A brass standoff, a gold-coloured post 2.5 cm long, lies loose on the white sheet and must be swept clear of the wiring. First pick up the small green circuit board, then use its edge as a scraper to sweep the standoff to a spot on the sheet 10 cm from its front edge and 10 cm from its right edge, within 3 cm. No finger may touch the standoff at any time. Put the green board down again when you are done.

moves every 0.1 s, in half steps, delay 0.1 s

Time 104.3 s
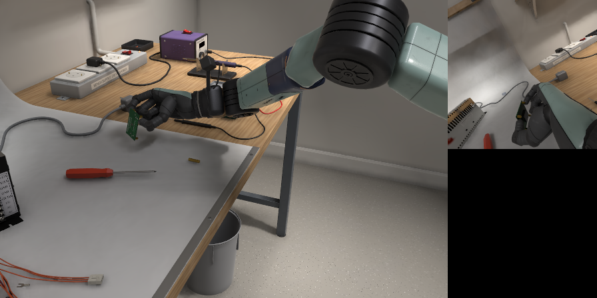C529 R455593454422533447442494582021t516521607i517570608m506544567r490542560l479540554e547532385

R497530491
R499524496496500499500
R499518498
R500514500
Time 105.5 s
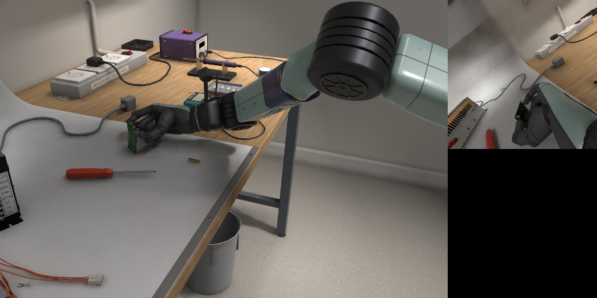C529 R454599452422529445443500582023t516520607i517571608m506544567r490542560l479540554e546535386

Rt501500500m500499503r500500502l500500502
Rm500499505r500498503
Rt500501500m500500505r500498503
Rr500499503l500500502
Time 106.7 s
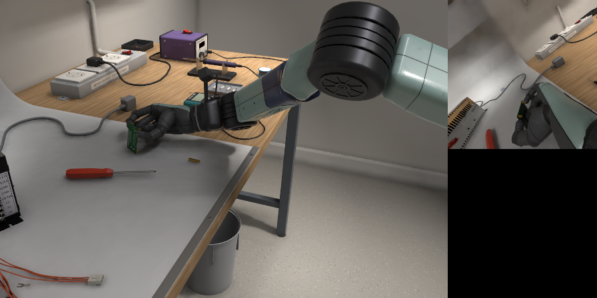C529 R454599452422529445443500582023t516520607i517573608m506543574r490540566l478539559e546535386

R509500508
R511500509
R511500507
hold
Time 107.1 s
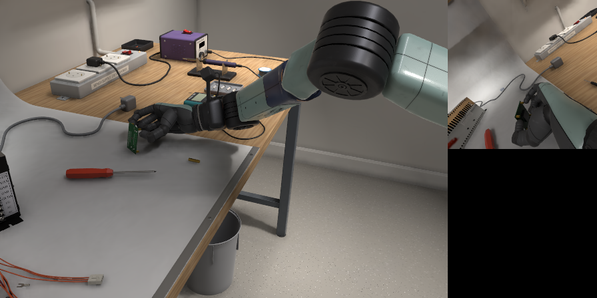C529 R456599453422529445443500582023t516520607i517573608m506543574r490540566l478539559e546535386

hold
hold
R506496504t500497500i499504500
R513492508t499493503i498507503
R520484515i499506502
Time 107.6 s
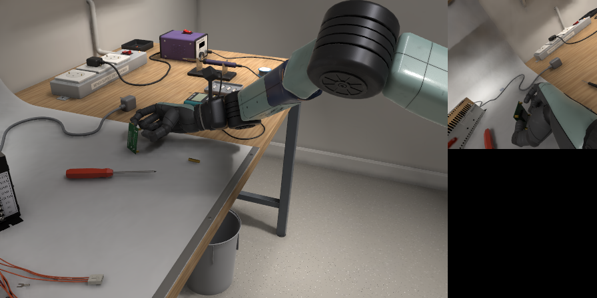C529 R457598454422529445443500582028t516517608i516577609m506543574r490540566l478539559e546534387

R525476517t499496502
R525462519i500501500
R525450517
R519438513
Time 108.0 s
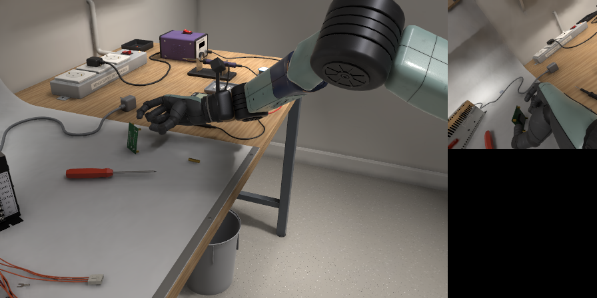C529 R461593457422529445443500582034t515513610i515580610m506543574r490540566l478539559e547531387

R516434509
R511442507
R506454504
R503472503
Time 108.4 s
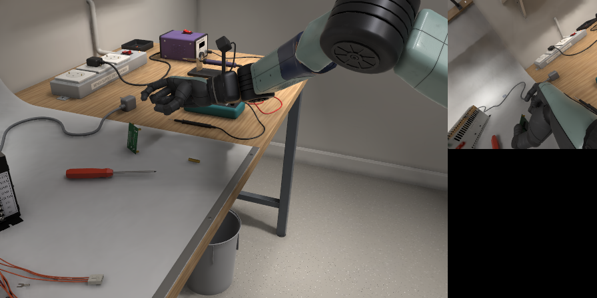C529 R463583458422529445443500582034t515513610i515580610m506543574r490540566l478539559e550524386

hold
hold
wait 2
Rt515508503i500506502m499500506r500500501
Rt539525501i502529505m498510531r500501517l501499506
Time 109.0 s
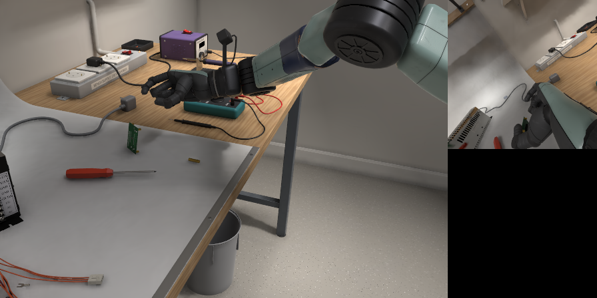C529 R464581458422529445443500582033t516514610i515581610m506543574r490540566l478539559e550524386

Rt551547490i504546499m497553551r497527548l497508530
Rt539562473i508547488m498597528r492579546l488543544
Rt507564465i508529487m500596493r493597514l478575523
Rt488545472i507513490r496575483l483572495
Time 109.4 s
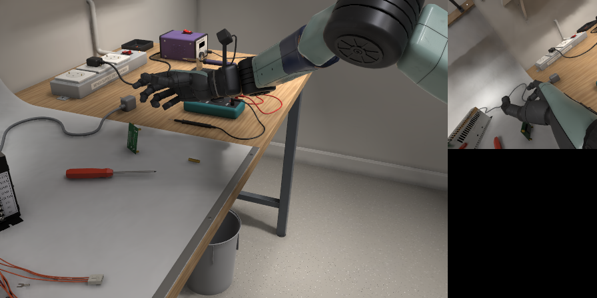C529 R464581458422529445443500582041t574569595i521632607m503618625r484591622l470562602e550524386

Rt485523485i504506494m501512491r501523488l494532489
Rt492504499i498493506m500492506r501503497l500509493
Rt495487510i491463524m499452521r501476513l502494504
Rt489472514i491430527m500411500r504429508l507462511
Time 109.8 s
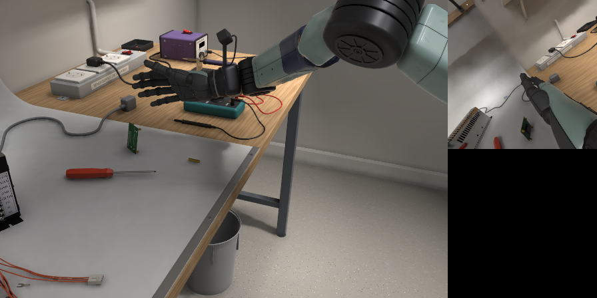C529 R464581458422529445443500582023t559601576i524635605m504641612r483636606l459615593e550524386

Rt478460508i496424514m502413466r506409473l515429492
Rt469458496i500445500m503448450r505435452l515435465
Rt477471494i501475496r503475458l519470458
Rt487485495i500492498r501496483
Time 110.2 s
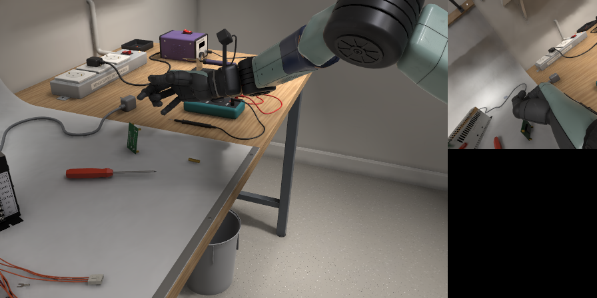C529 R464581458422529445443500582000t531556585i517553626m506545581r489542578l476540575e550524386

Rt495495498m500499496r500499493
R500498500t497496498i500496499r500500496l500500497
R497494497508500497500m500500499
R491488492517500494500t498498499i500498500
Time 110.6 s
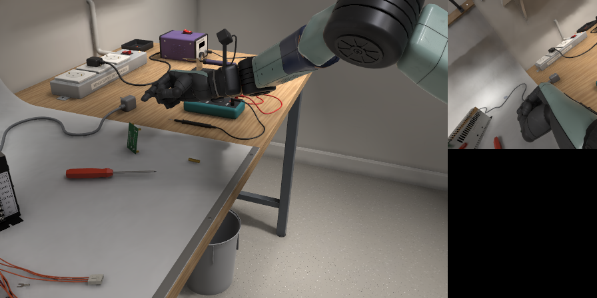C529 R464581458422529445443500582000t522545581i517548625m506543574r490540567l478539560e550523386

R482484485536500488500i500501500
R477486480554498480500i500501500
R473492475567496473500
R472498473574494469500i500502501
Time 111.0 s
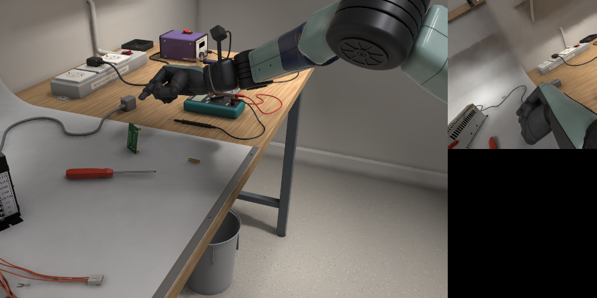C529 R461580456425547453442487580000t521544580i518546624m506544574r490540567l478539559e550523378

R470502472576490468500i500502501
R470504472577488466500
R470510474575486465500
R473512475574484463500
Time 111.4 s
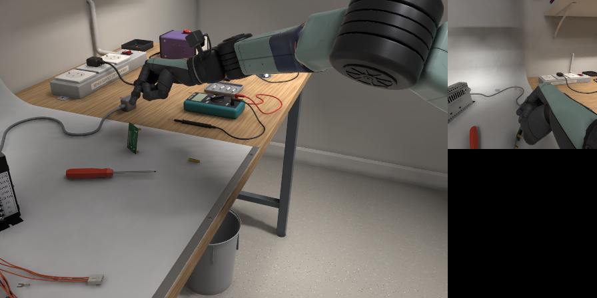C529 R457581453439576477433466566000t521544580i518547624m506544574r490540567l478539559e548528366

R475518477569484460500
R476520478565484461500
R482522483551488468500
R485520488535490478500e498516482
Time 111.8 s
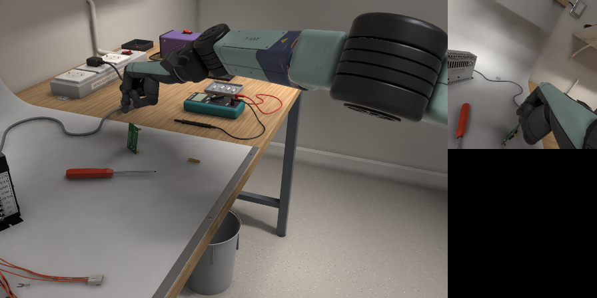C529 R453585450459591506419461543000t521544580i518548625m506544574r490540567l478539559e547535357

hold
R496508495
hold
hold
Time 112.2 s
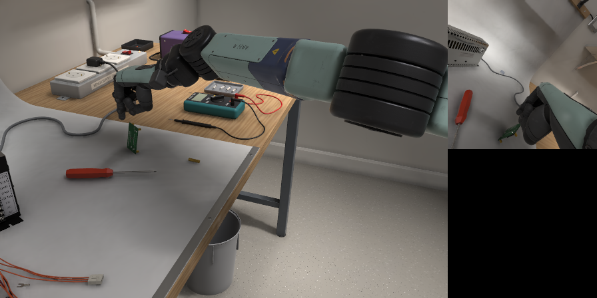C529 R452587449465593515415462537000t521544580i518548625m506544574r490540567l478539559e547535356

hold
R501510502499500498500e499498504
R501522502e501494508
R503532503e502490512
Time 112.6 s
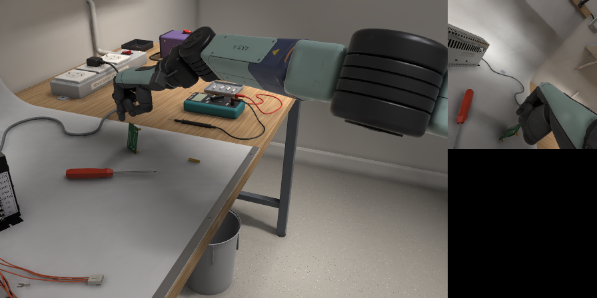C529 R452589449466593514415463537000t521544580i518548625m506544574r490540567l478539559e547535357

R505536503e501494510
R509530508
R514522510
R520514515
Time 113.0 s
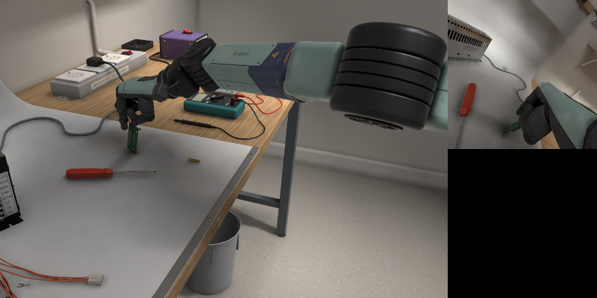C529 R453594450466593514415463537000t521544580i518548625m506544574r490540567l478539559e547534358

R522508516
R523504518
R524500515
R522494514
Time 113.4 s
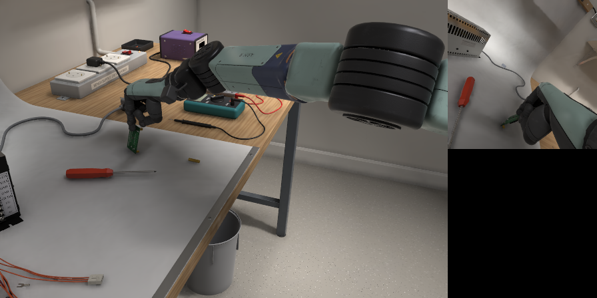C529 R457595453466593514415463537000t521544580i518548625m506544574r490540567l478539559e547534359

R519488513
R514482510
R511476507
R503466501
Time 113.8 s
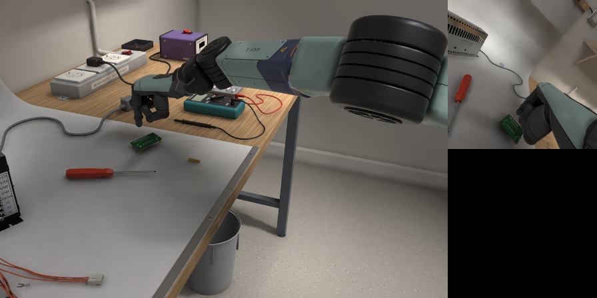C529 R460592455466593514415463537000t521544580i518548625m506544574r490540567l478539559e547532359

R497456499
R489442493
R484434489
R481440487
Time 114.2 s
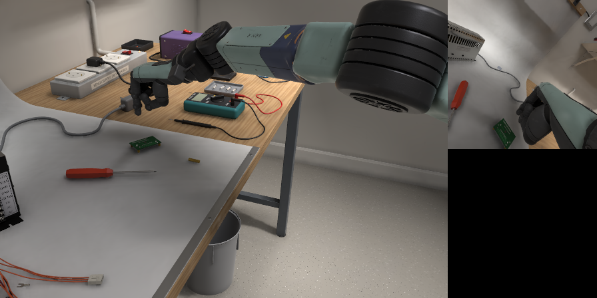C529 R459584454466593514415463537000t521544580i518548625m506544574r490540567l478539559e549528359

R484452489
R490472495
hold
hold
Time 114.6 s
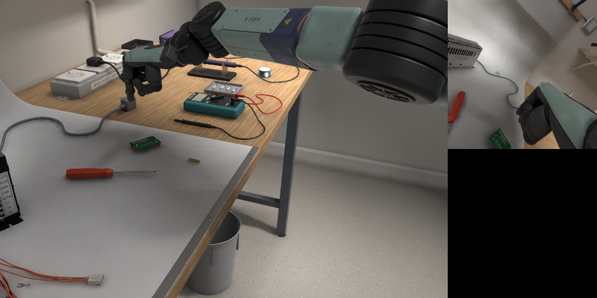C529 R457577453466593514415463537000t521544580i518548625m506544574r490540567l478539559e550526359

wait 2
Rt500500502i499503501m500500501
Rt499498518i498518504m500501512r500499504l500499501
Rt497481538i500532504m499512532r499501524l501497514
Rt496458540i501548499m498541546r498527550l499510539
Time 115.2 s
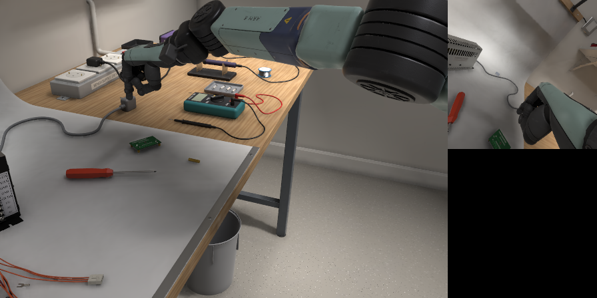C529 R457577453466593514415463537000t520544592i516559627m506544582r490539570l478538560e550526359

Rt496449523i504537497m498554537r498555549l494543546
Rm499543517r498563527l493563527
Rt499482498i503514496m500523501l497548505
Rt499493498m500512499r500518498l499525494
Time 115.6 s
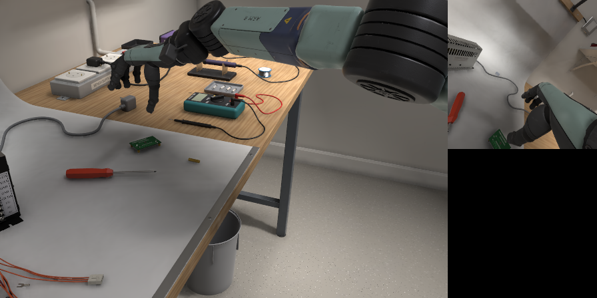C529 R457577453466593514415463537090t516493624i520597627m504597626r487596624l472587609e550526359

Rl500511495
Rt500498500
hold
hold
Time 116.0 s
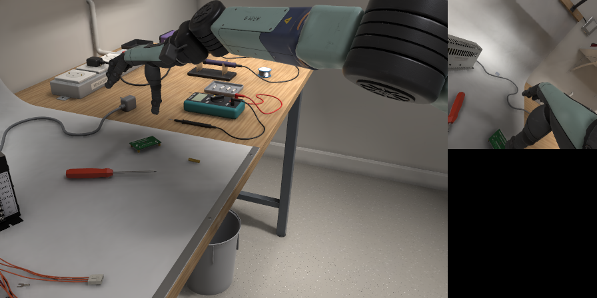C529 R457577453466593514415463537096t515487623i521601626m504606625r488606622l472604602e550526359

hold
hold
hold
hold
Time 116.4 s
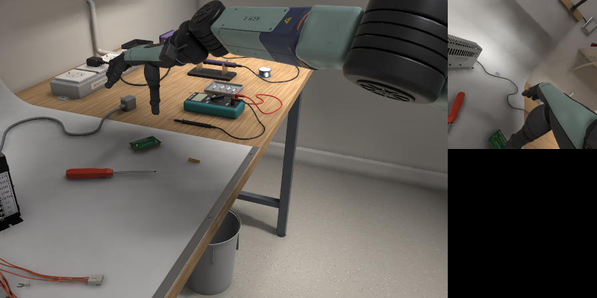C529 R457577453466593514415463537096t515487623i521601626m504606625r488606622l472604602e550526359

hold
hold
hold
hold
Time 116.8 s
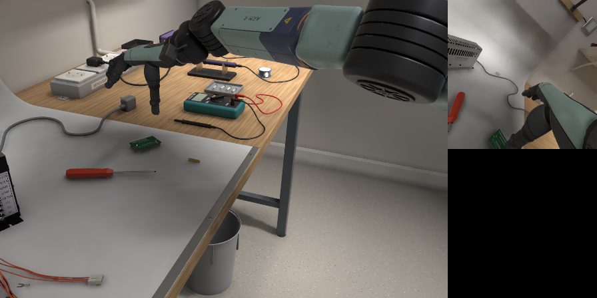C529 R457577453466593514415463537096t515487623i521601626m504606625r488606622l472604602e550526359

done
